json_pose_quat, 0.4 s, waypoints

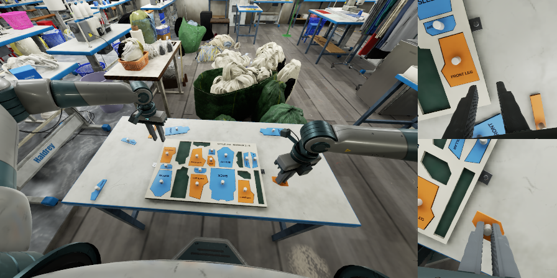R 414 -269 77, 0 0 -100, 32 -95 0, 12. L 602 289 73, 0 -1 -100, 11 99 -1, 32. Base. Head 4 49. Camera 134 5 626, 66 4 -75, 7 -100 0
{"right": {"position": [0.414, -0.269, 0.077], "rotation": [0.001, 0.987, 0.163, 0.000], "gripper": 0.012}, "left": {"position": [0.602, 0.289, 0.073], "rotation": [0.002, 0.055, 0.998, -0.003], "gripper": 0.032}, "base": [0.000, 0.000, 0.000], "head": [0.067, 0.850]}

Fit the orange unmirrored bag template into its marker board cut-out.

{"right": {"position": [0.450, -0.159, 0.072], "rotation": [-0.001, 0.987, 0.163, 0.002], "gripper": 0.000}, "left": {"position": [0.624, 0.453, 0.071], "rotation": [0.000, -0.046, 0.999, -0.003]}, "head": [0.065, 0.850]}
